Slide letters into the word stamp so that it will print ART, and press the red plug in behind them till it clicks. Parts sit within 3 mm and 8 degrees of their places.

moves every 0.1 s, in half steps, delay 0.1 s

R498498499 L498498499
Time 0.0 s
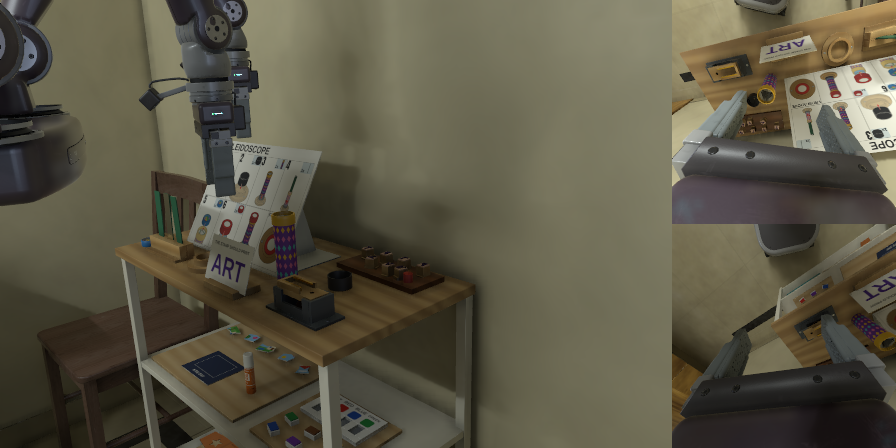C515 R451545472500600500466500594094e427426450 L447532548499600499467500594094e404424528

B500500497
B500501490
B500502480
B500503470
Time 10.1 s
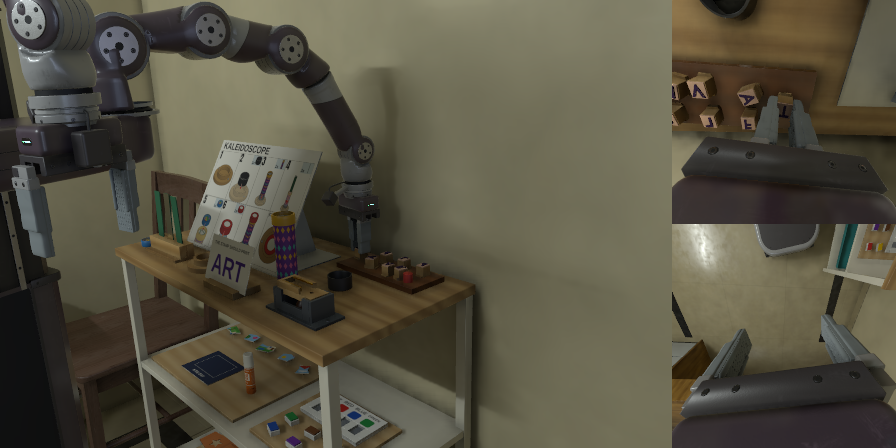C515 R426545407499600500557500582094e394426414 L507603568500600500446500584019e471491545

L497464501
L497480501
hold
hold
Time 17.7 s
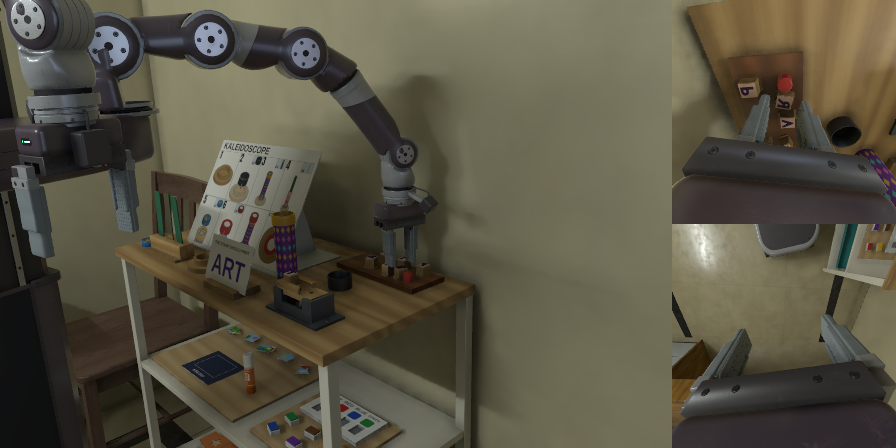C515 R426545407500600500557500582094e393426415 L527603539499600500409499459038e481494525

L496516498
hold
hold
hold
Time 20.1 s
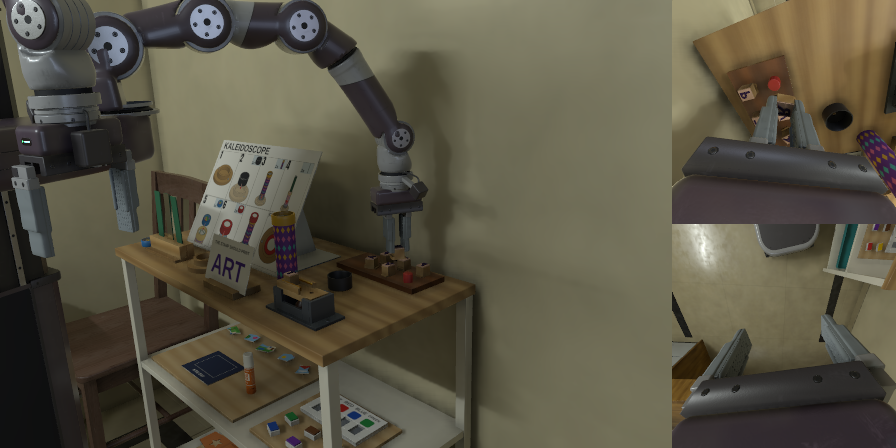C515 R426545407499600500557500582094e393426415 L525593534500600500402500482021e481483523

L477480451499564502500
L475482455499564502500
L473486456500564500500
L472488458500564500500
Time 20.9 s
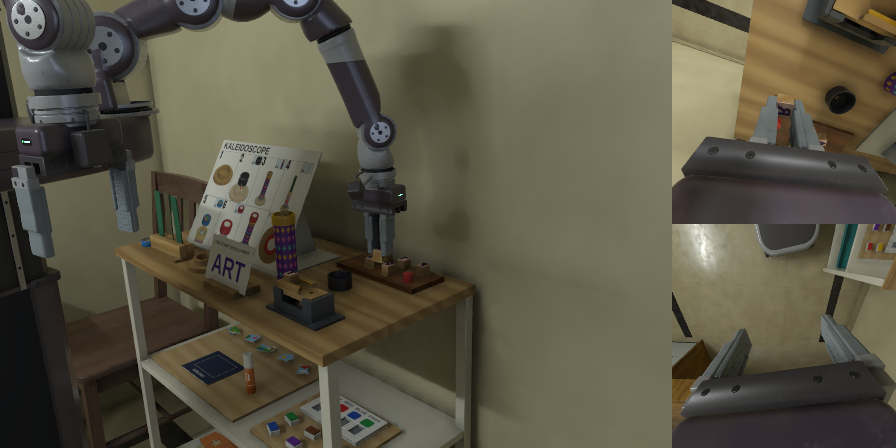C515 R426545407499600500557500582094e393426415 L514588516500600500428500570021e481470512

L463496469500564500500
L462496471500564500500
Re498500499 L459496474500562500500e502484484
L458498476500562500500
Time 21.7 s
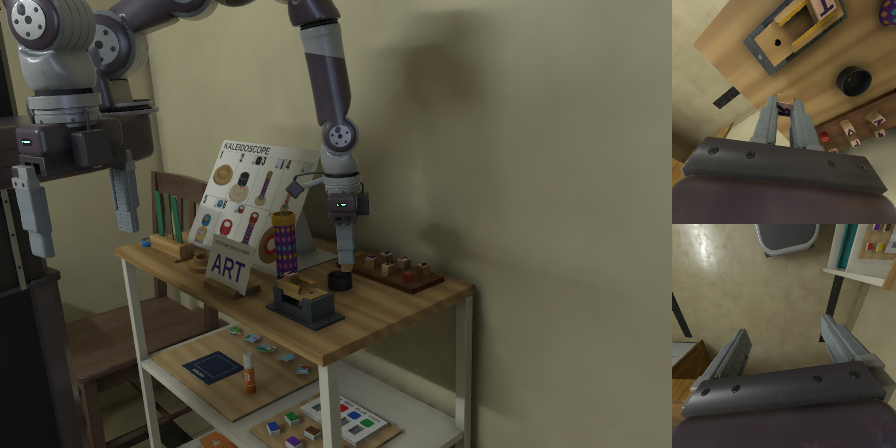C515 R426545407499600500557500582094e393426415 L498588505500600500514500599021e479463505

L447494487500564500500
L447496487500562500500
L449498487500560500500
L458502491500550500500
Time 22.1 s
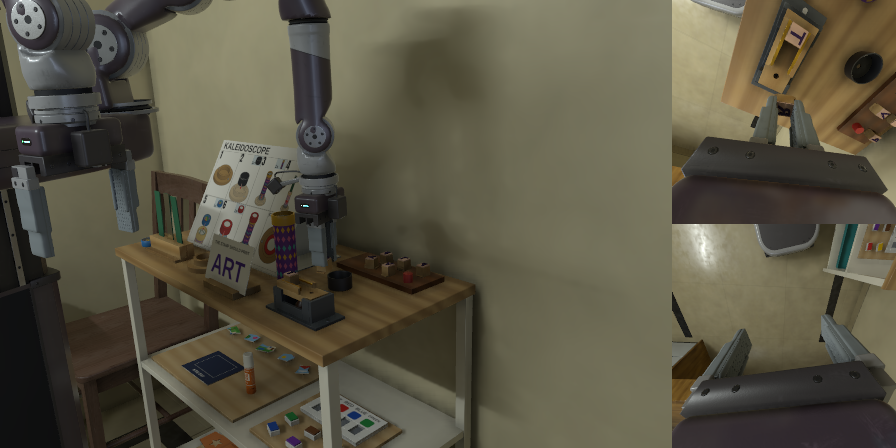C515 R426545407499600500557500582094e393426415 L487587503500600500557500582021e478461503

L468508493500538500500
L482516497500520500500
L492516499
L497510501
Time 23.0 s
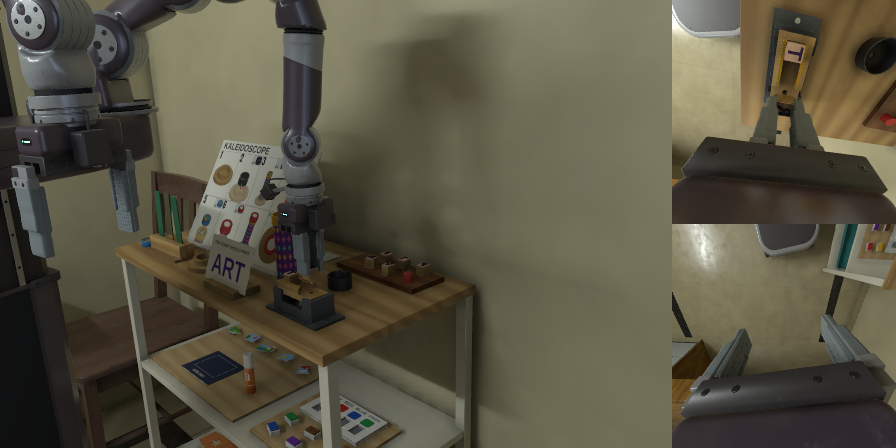C515 R426545407500600500557500582094e393426415 L482591502500600500574500567021e478464502

L501508498
L502520496500502500500
L502524496
L499524497
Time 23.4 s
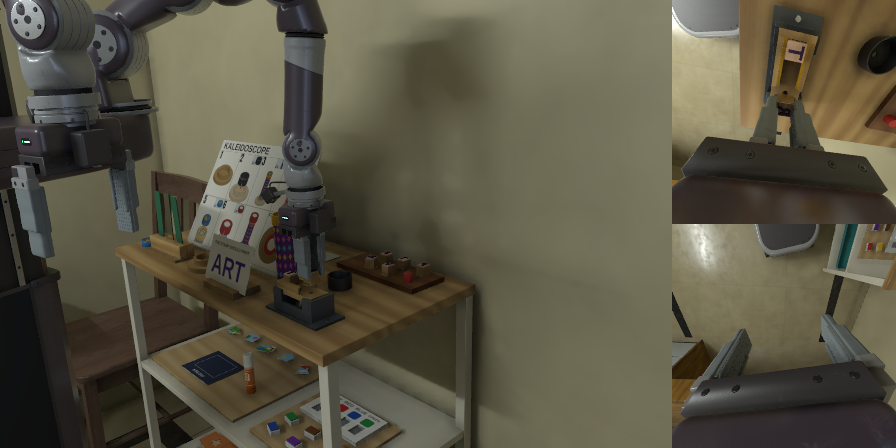C515 R426545407500600500557500582094e393426415 L482593501500600500575500566021e479466502

L499518497
L498510499
L497502503
L492500508
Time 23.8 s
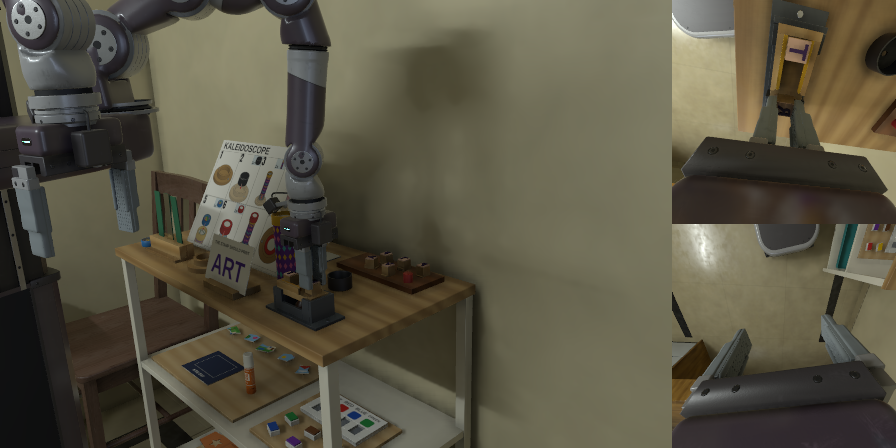C515 R426545407500600500557500582094e393426415 L483597501500600500575501566021e480470502

L486500512
L482500516
L478500521
L475498522
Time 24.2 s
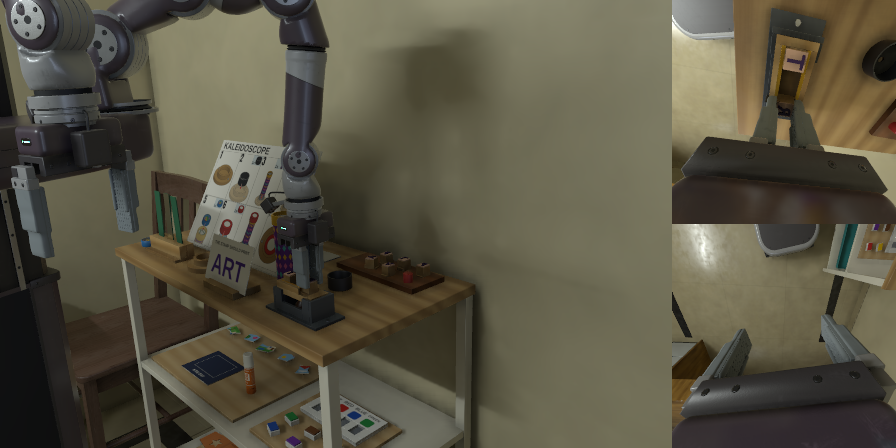C515 R426545407500600500557500582094e393426415 L481597503500600499575500566021e479470504

L475498522
L476498520502500501500
L482498516
L487498510
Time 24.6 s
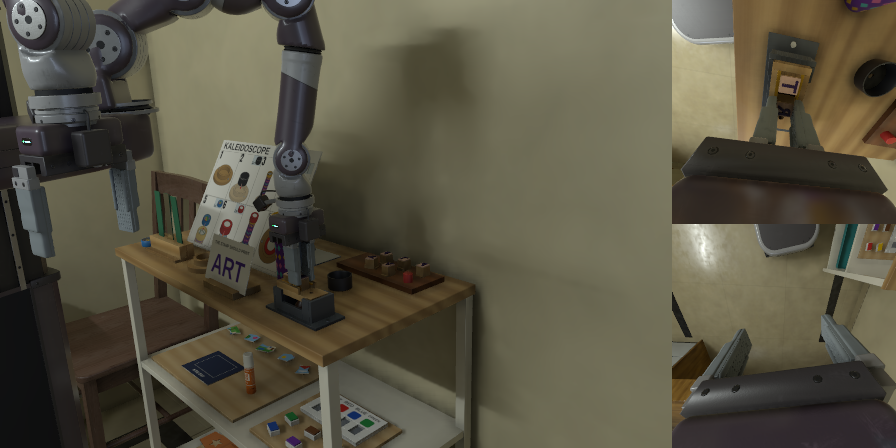C515 R426545407499600500557500582094e393426415 L477597508500600500575500566021e479470509

hold
hold
L496498500
hold
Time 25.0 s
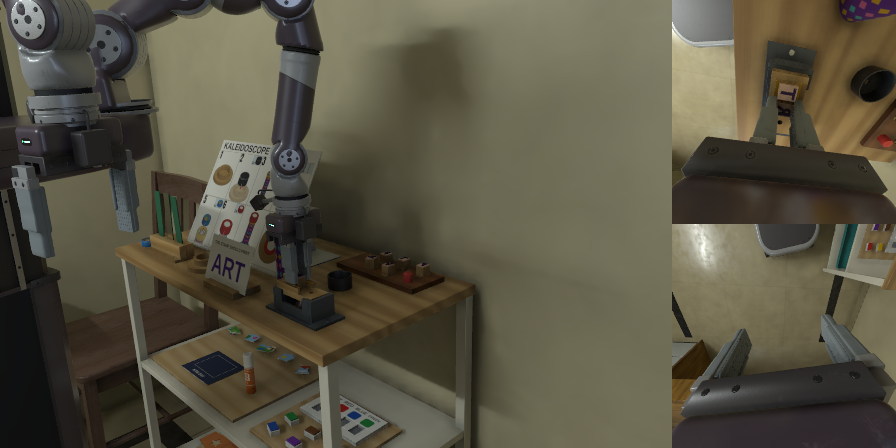C515 R426545407499600500557500582094e393426415 L475597509500600500575500566021e478470510

L496498500500500500511
L498498499
L501494498
L501482498
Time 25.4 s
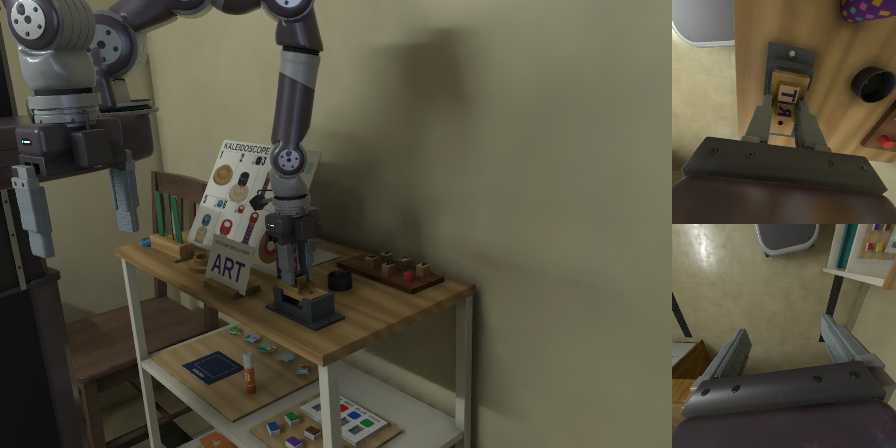C515 R426545407500600500557500582094e393426415 L475597509500600500575500566032e478470510

L499468502500498500500
L506462511500488500500
L514464523500476500503
L527472539500458500500
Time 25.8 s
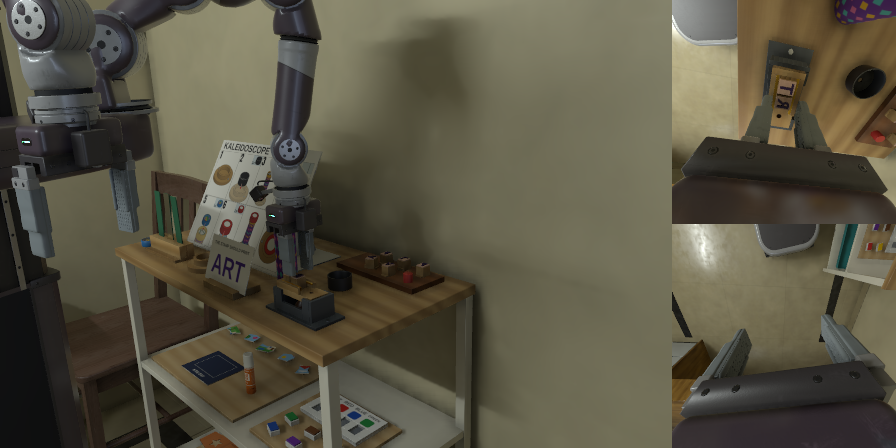C515 R426545407499600500557500582094e393426415 L476593509500600500574500567032e477465511

L537482550500444500500
L543490557500436500500
L543492559500436500503
L541492558500436500500
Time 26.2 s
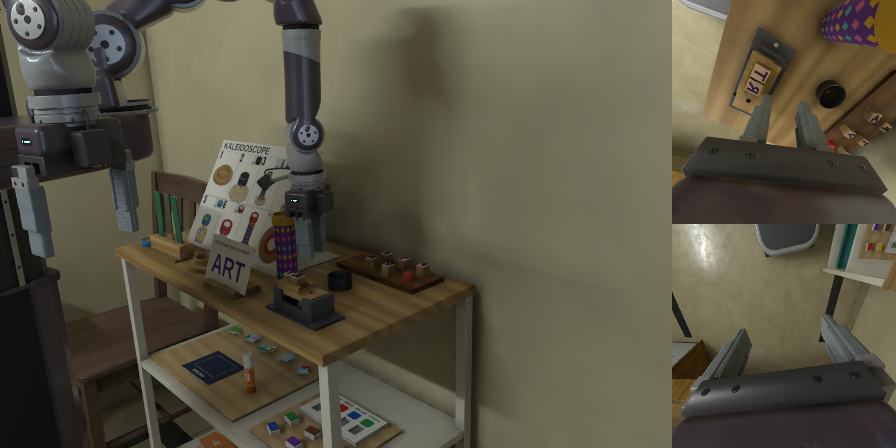C515 R426545407500600500557500582094e393426415 L484588520500600500542500591035e475462518

L539494557500436500500
L543496559501436498500
L543498559501438498500
L543502559501436498500
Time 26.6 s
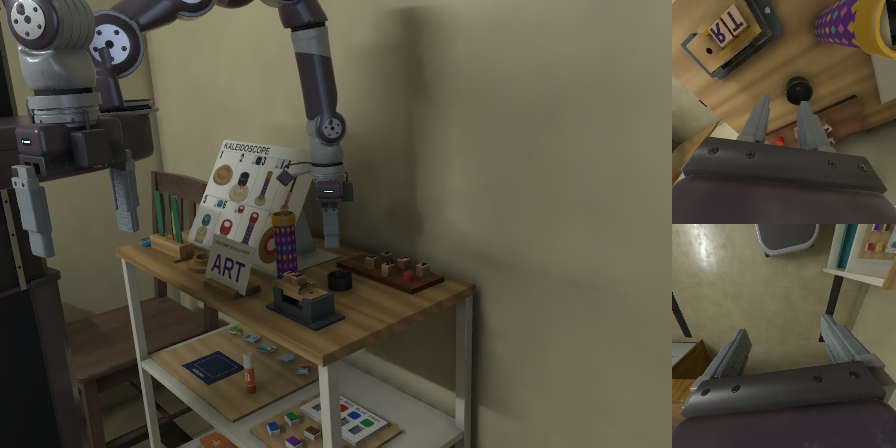C515 R426545407500600500557500582094e393426415 L493587532500600499496501600038e475463526

L541506558500436500503
L541510556500436500500
L543514559503436499500
L541520558503438499500
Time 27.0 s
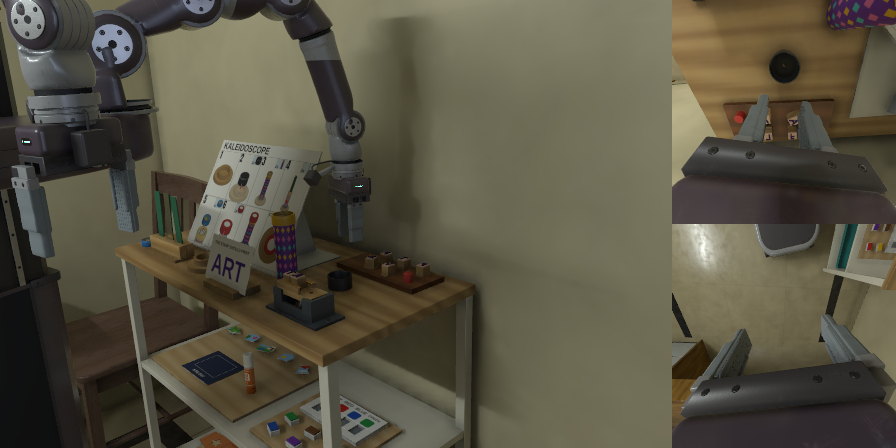C515 R426545407500600500557500582094e393426415 L503589545500600499451500587041e475469533

L540522556501440498500
L533520544501450498500
L523520533501462498500
L512520518501480498500
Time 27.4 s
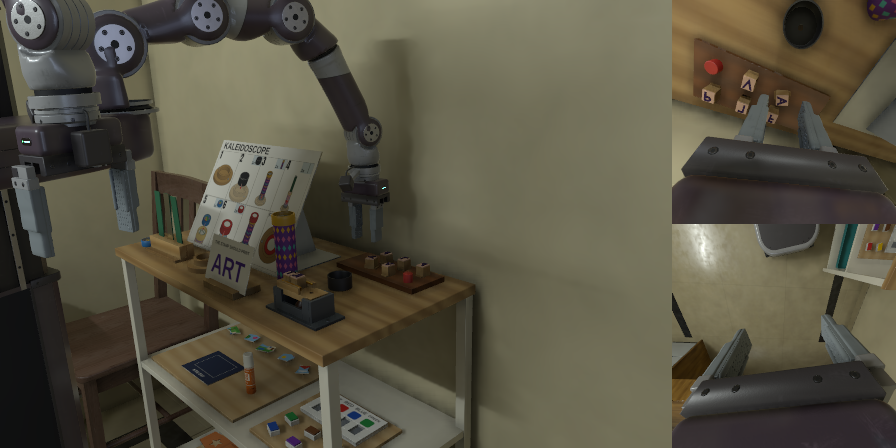C515 R426545407500600500557500582094e393426415 L511593556499600500419500559041e475480538

L504516506501492498500
L498510499
hold
hold
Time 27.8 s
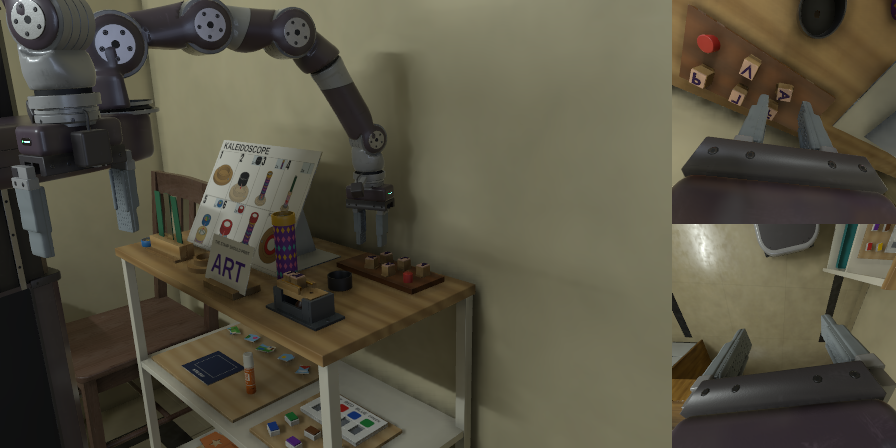C515 R426545407500600500557500582094e393426415 L513597559500600500414500550041e475485539

hold
L498512499500500500497
L498526499500498500500
L496534498
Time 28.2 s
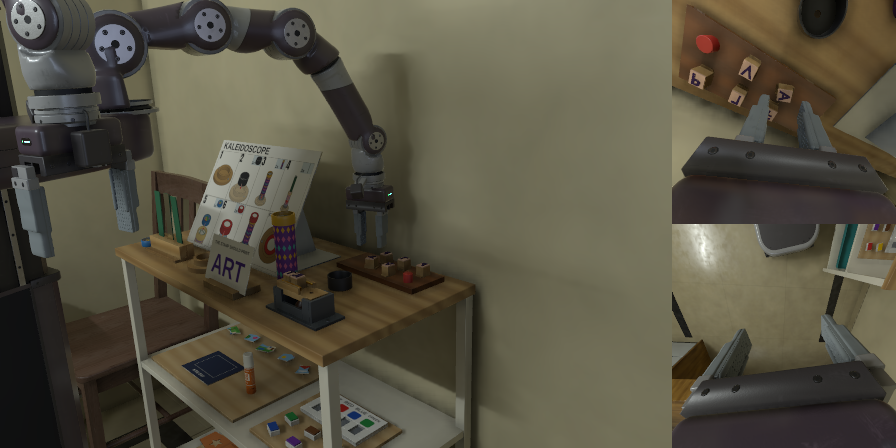C515 R426545407500600500557500582094e393426415 L513598559500600500414500550038e475486539

L498532499501498498500
L497524501
L497514501
hold
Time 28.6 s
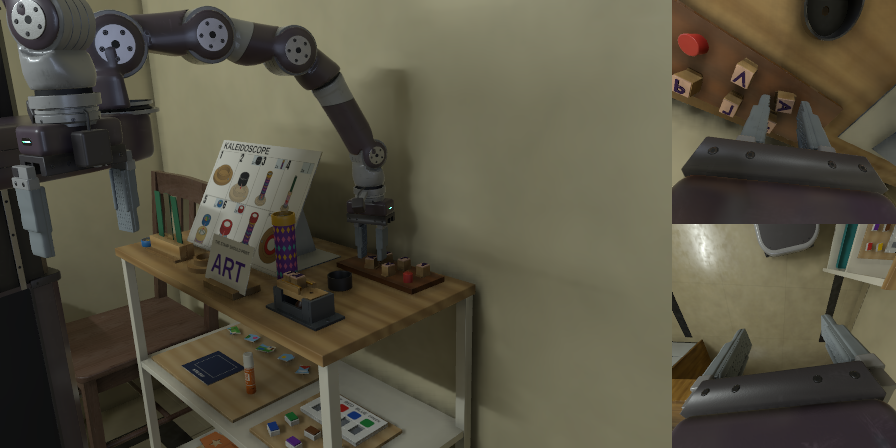C515 R426545407500600500557500582094e393426415 L513606559500600500413500549038e475493539

L498500499
L496498498500500500462
hold
hold
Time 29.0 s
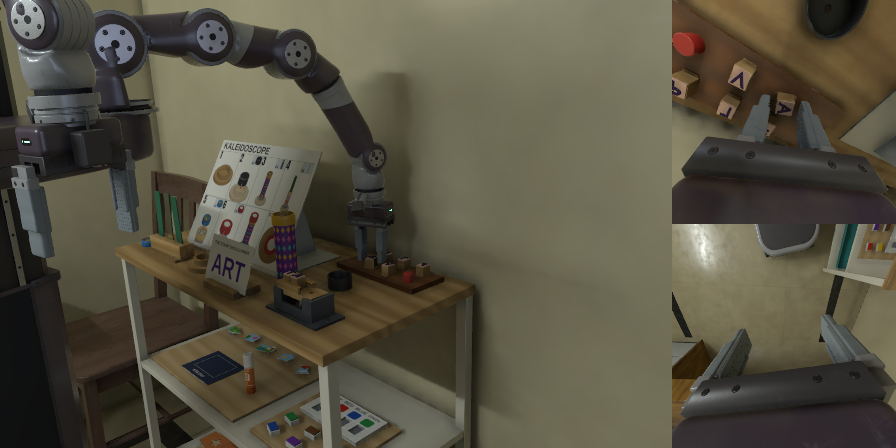C515 R426545407500600500557500582094e393426415 L513607559500600500413500549033e475494539

hold
L498496499
L498488499
L498478499
L498462499
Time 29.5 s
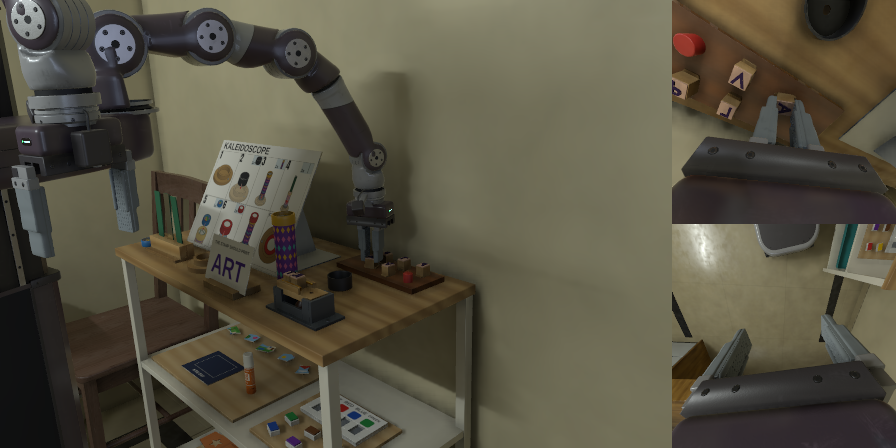C515 R426545407499600500557500582094e393426415 L513606559500600500413500549021e475494539

L498450499
L498452499
L497462501
L496480500
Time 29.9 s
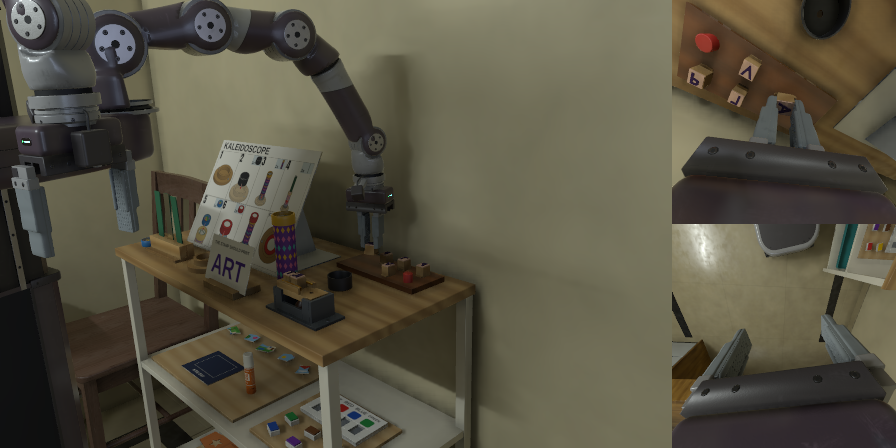C515 R426545407499600500557500582094e393426415 L513597559500600500413500549021e475485539

hold
L498498499
hold
L497496497500502500500
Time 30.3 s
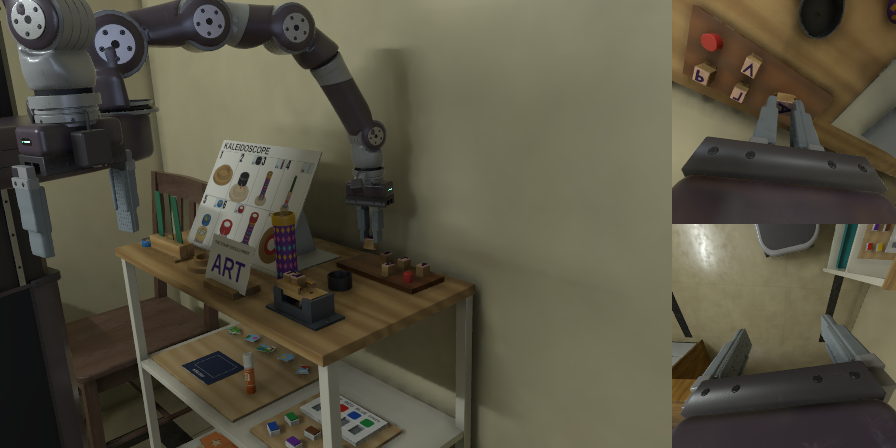C515 R426545407499600500557500582094e393426415 L513595559500600500413500549021e475483539

L490492487500512500500
L483488473500524500500
L474480454500542500500
L465476440500556500500
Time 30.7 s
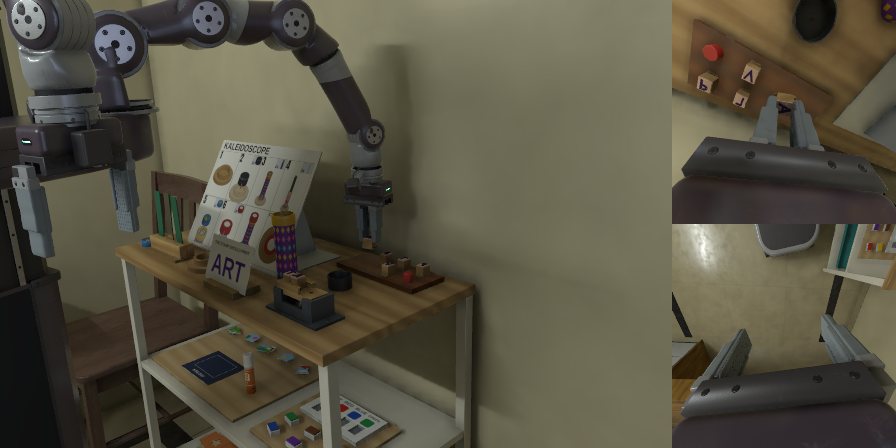C515 R426545407499600500557500582094e393426415 L512594556500600500418500557021e475480538

L461474432500564500500
L460478429499566502500
L458482428499566502500
L460486429499566502500
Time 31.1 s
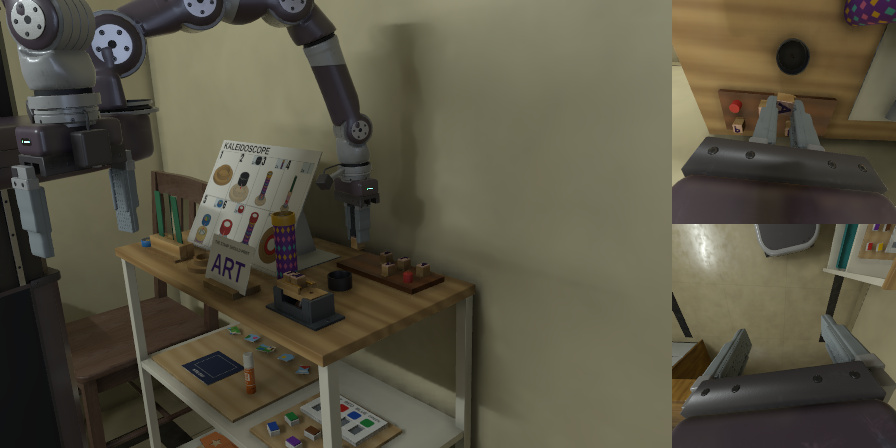C515 R426545407499600500557500582094e393426415 L505590543500600500450500587021e475470531

L460490429500568500500
L460496429500566500500
L460496429499566502500
L460496429499566502500
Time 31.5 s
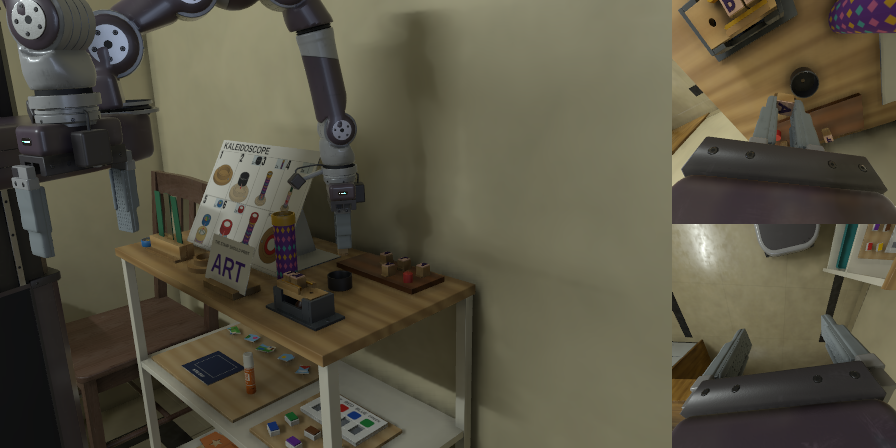C515 R426545407499600500557500582094e393426415 L497588528500600501497499600021e476464522

L460496431500566500500
L458496430500566500500
L461492432500564500500
Re498500499 L463494437500558500500e504492450
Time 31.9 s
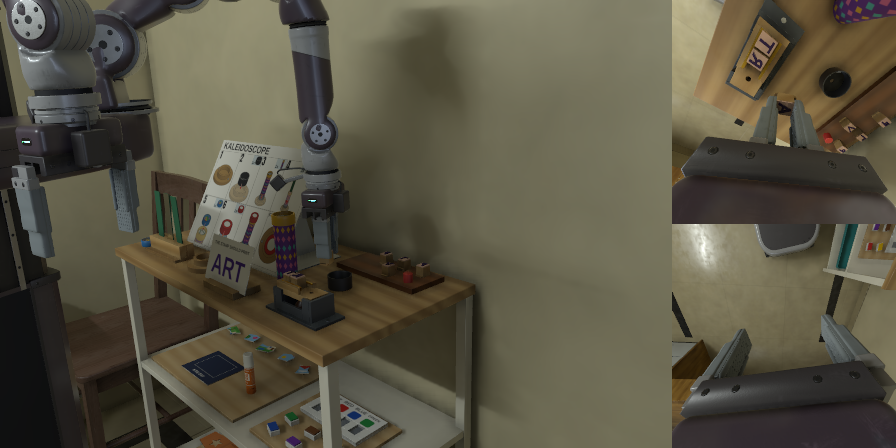C515 R426545407499600500557500582094e393426415 L489588513500600500545499589021e476461511

L468502447500546500500e506500459
L474510463500534500500e508510466
L486516481500520500500e508516482
L493516495
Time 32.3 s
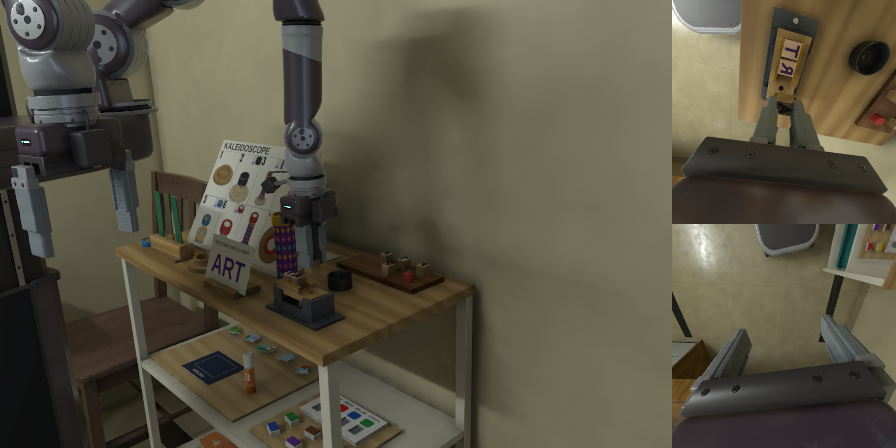C515 R426545407500600500557500582094e393427415 L483588502500600500573500568021e477461502

L497512501
hold
L498498499
hold
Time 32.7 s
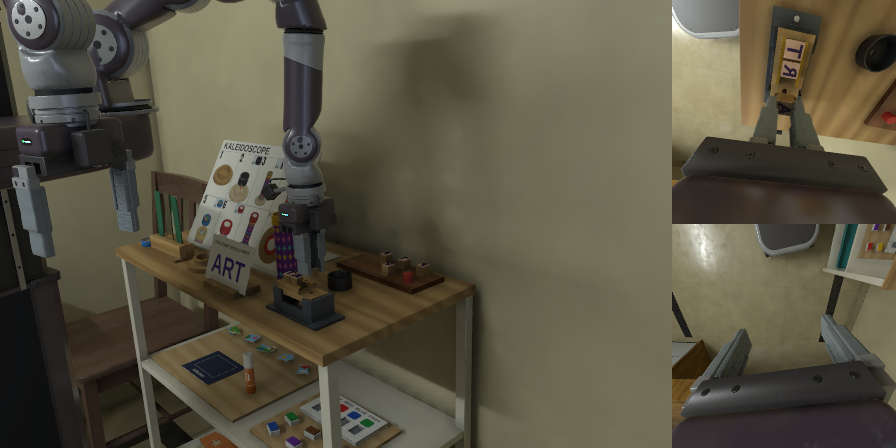C515 R426545407500600500557500582094e393427415 L482591501500600500575500566021e478464502

L498498499
L499508497
L502520496
L502526496
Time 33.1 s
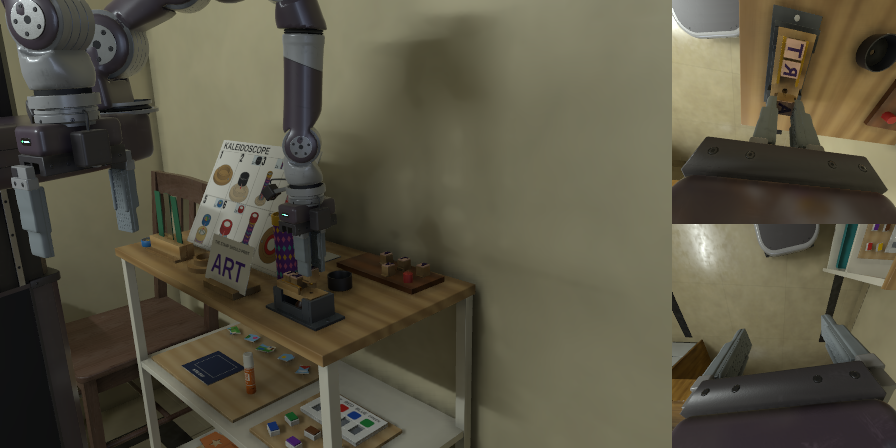C515 R426545407500600500557500582094e393427415 L482592501500600500575500566021e478465502

L499524497
L498516499
L498508499
L495504502
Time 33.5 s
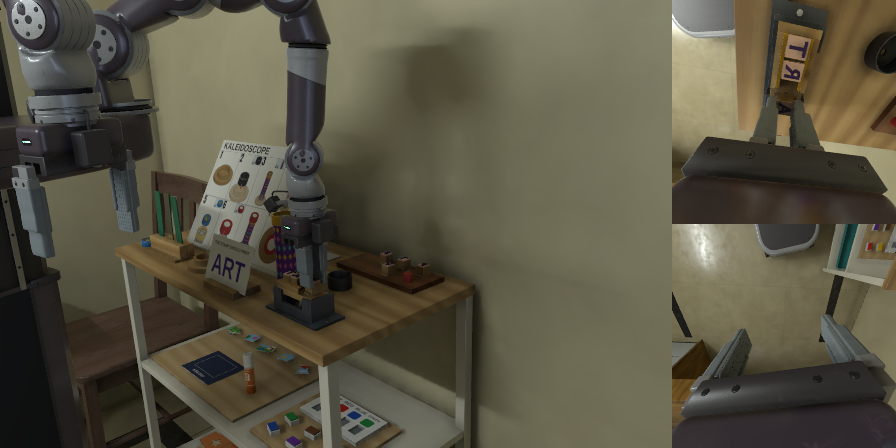C515 R426545407500600500557500582094e393427415 L483597501500600500575500566021e479470501

L491500505
L486500512
L483500515
L482498516
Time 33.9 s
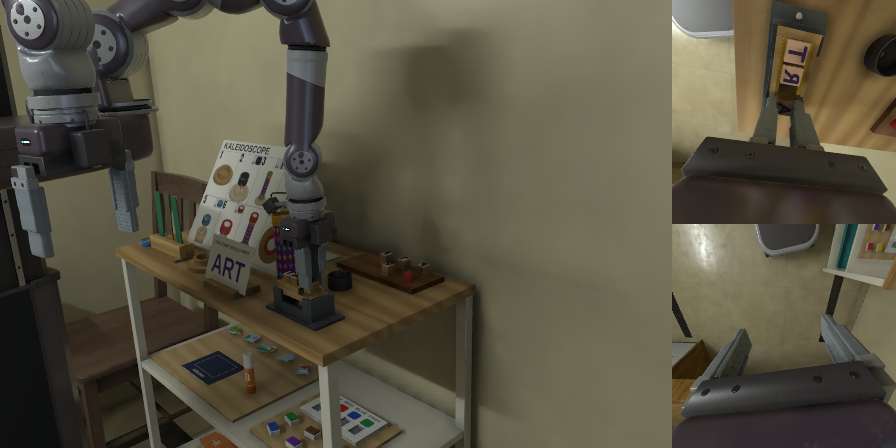C515 R426545407500600500557500582094e393427415 L482597502500600500575500566021e479470502

L482498516
L486498514
L490498509
hold
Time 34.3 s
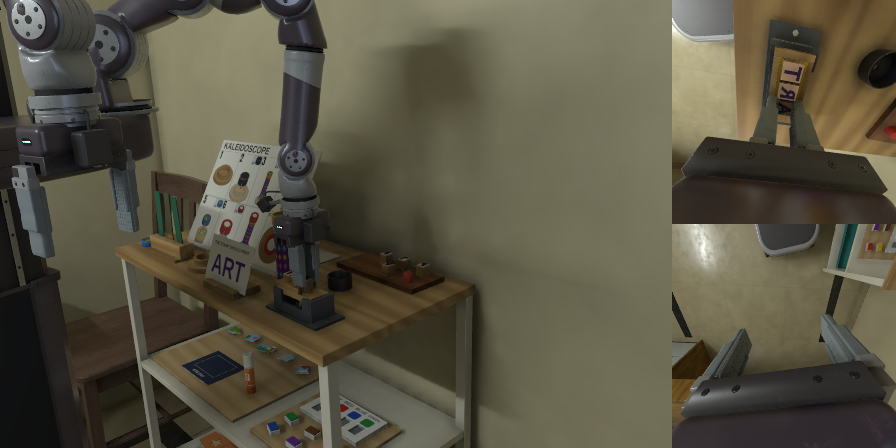C515 R426545407500600500557500582094e393427415 L479597505500600500575500566021e479470506

L496498500
hold
hold
hold
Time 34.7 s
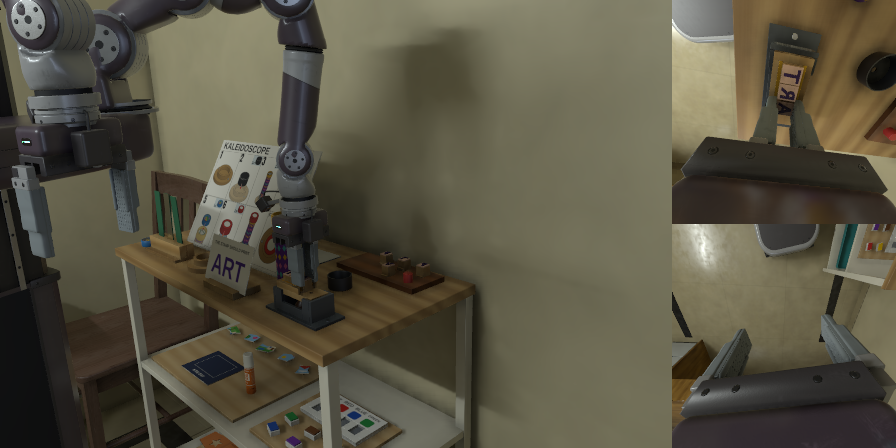C515 R426545407499600500557500582094e393427415 L479597505500600500575500566021e479470506

hold
L496498498500500500511
L498496499
hold
hold
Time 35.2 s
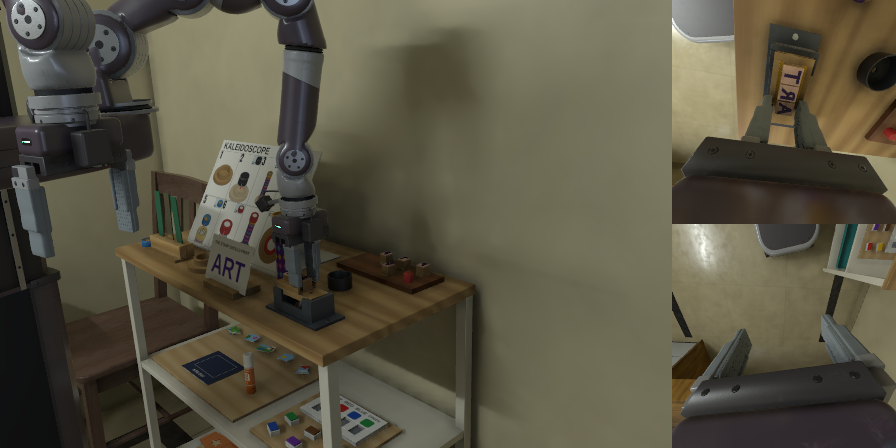C515 R426545407500600500557500582094e393427415 L479597505500600500575500566032e479470506

L498490499
L498476499
L505466504500496500500
L517464511500492500500
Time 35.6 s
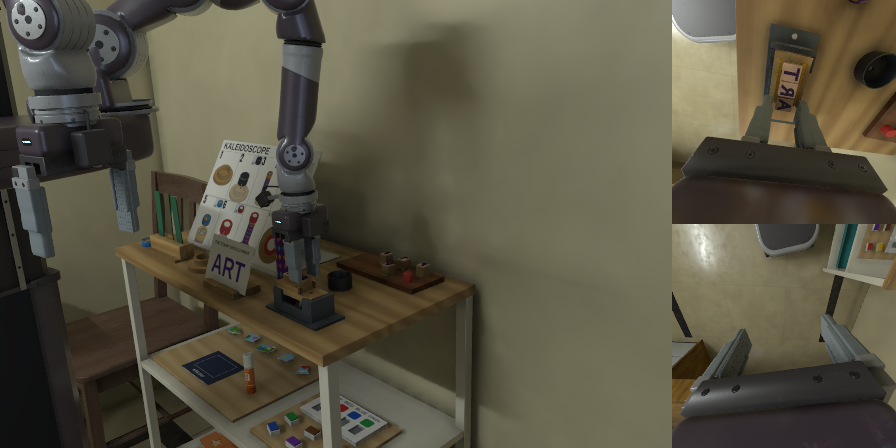C515 R426545407499600500557500582094e393427415 L479594505500600500575500566032e478468506

L541476526500484500504
L569494542500474500500
L592504554500466500507
L606506562500460500500
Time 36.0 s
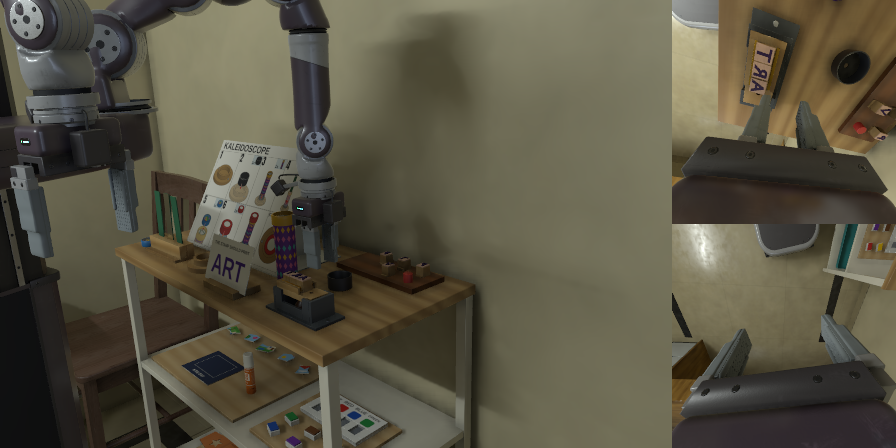C515 R426545407500600500557500582094e393427415 L490591512500600500564500577039e478464510

L609506565500458500500
L607504564501460498500
L600504561501462498503
L588506554501466498500
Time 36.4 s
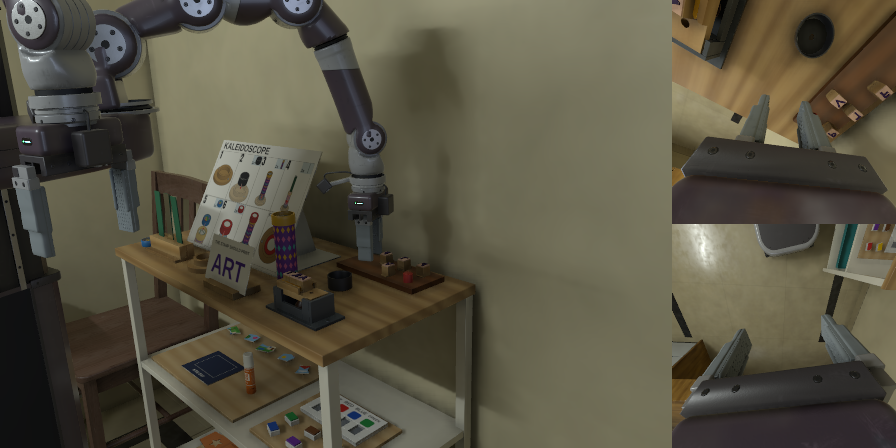C515 R426545407500600500557500582094e392427415 L513592525499600499539501592042e480472518

L571510543503472499500
L554510531503480497500
L533512520502488496500
L514516508501494498500
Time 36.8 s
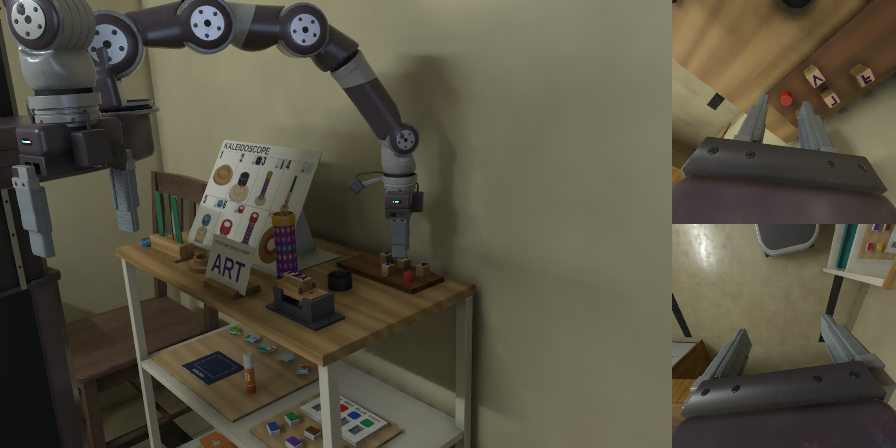C515 R426545407500600500557500582094e392427415 L528595534499600500521500598042e482485522

L502514501
L498506499
hold
hold
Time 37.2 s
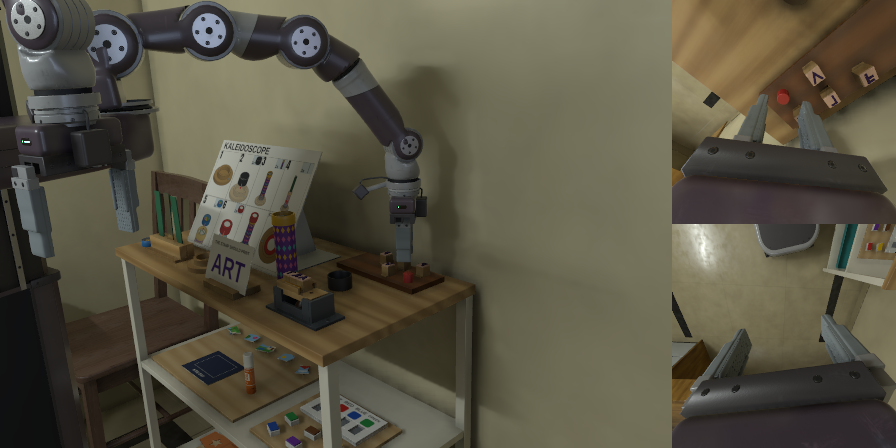C515 R426545407500600500557500582094e392427415 L529597535499600500520500598042e482490522

hold
L498508499500500500497
L496522498500500500496
L496532500
L496536500
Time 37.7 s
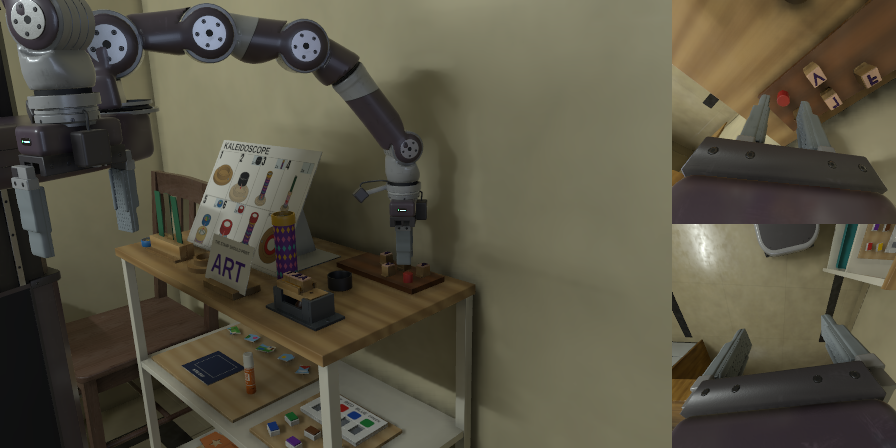C515 R426545407500600500557500582094e392427415 L529600534499600500520500598038e482492522

L496534500
L496528498
L498518499
L498508499
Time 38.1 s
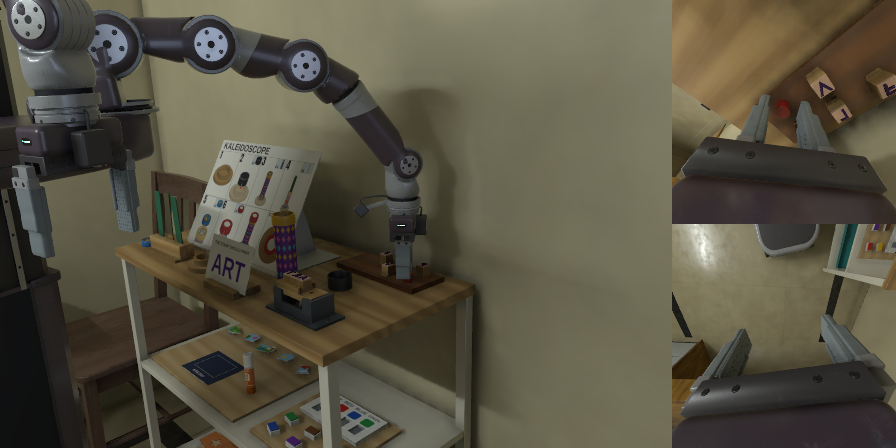C515 R426545407500600500557500582094e392427415 L528607535499600500520500598038e481501522

L498502499
hold
hold
L497496501501500498462
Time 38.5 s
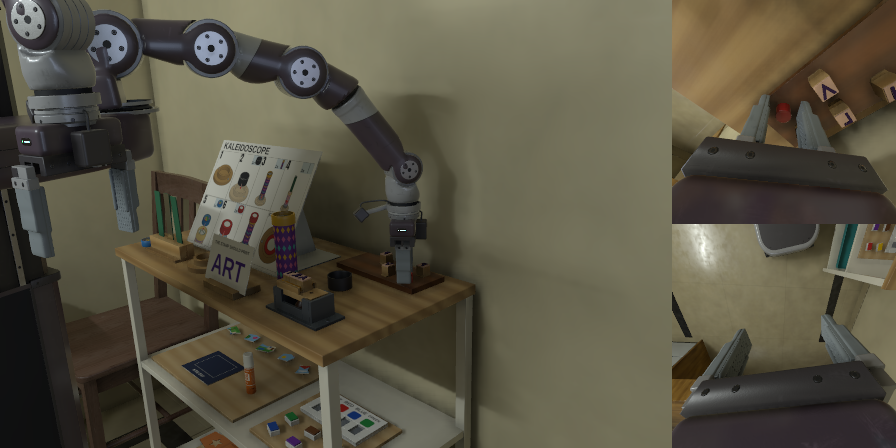C515 R426545407500600500557500582094e392427415 L529609534499600500520500598038e481503522

hold
hold
hold
hold
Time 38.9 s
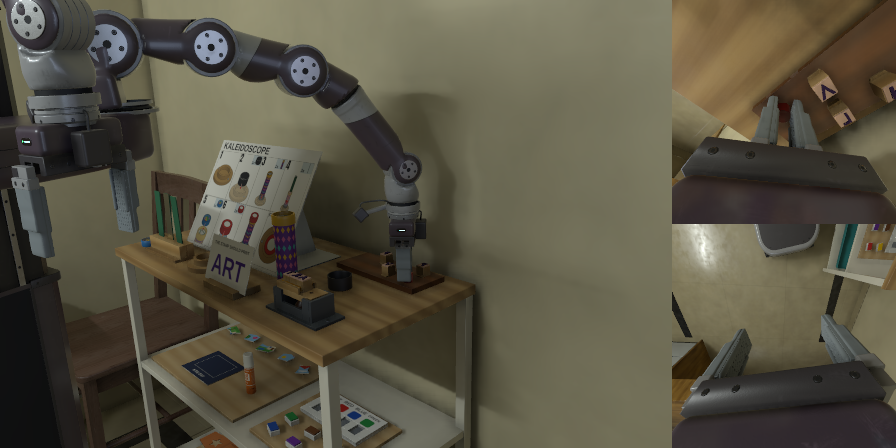C515 R426545407500600500557500582094e392427415 L529609535500600500520500598018e481502522

L496490498
L496478498
L496460498
L496448498
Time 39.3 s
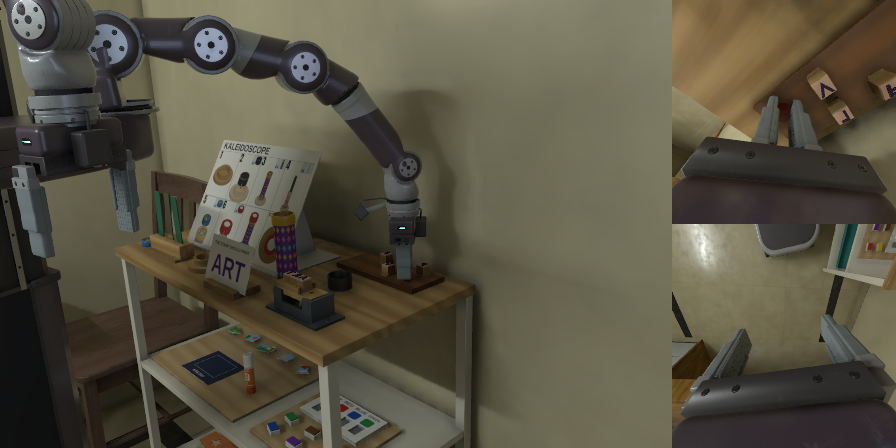C515 R426545407499600500557500582094e392427415 L529607535500600500520499598018e481499522

L498450499
L498464499
L496480500
hold
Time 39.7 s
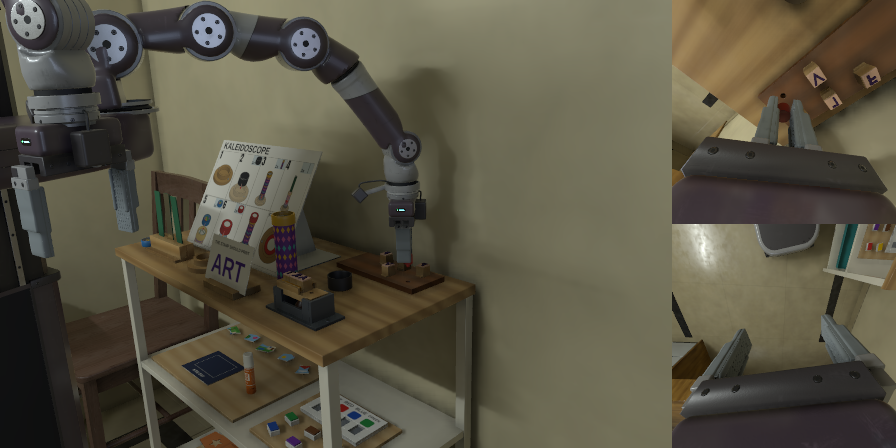C515 R426545407500600500557500582094e392427415 L529598534500600500520499598018e482490522

L498498499
hold
hold
L490492494500488500500
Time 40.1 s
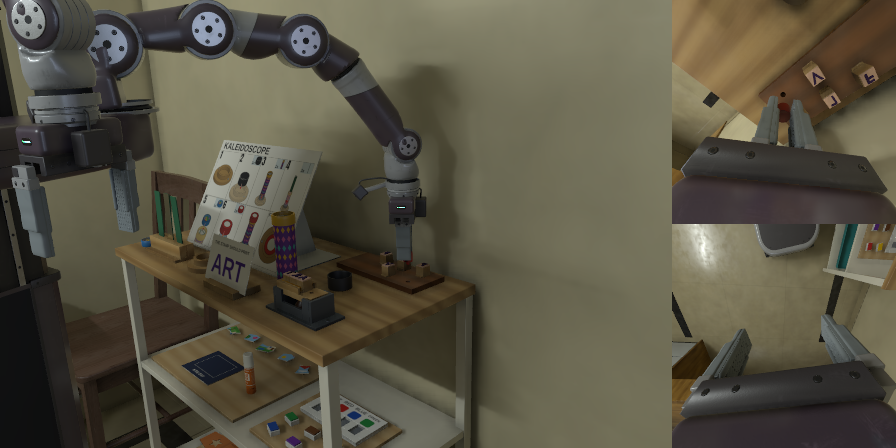C515 R426545407499600500557500582094e392427415 L529597535500600500520500598018e482489522

L479486487498472499500
L468478478498456499500
L460474470500444500500
L457474467499438502500
